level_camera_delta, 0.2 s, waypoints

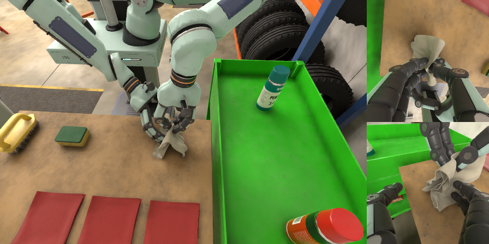R -50 517 382, 70 56 -45, -53 -1 -85, 120, tips 0 -73 177, 15 70 178, -15 71 178. L -43 452 327, -20 98 -5, -94 -21 -26, 0, tips 0 11 178, 15 -7 179, -15 -7 179. Camera 1345, -2 80 60, 100 2 0

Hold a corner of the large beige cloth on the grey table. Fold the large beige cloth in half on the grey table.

R483501498501500500499t500501500i500500500m500500500 L491504499500502498500t500487494i500510496m500510495
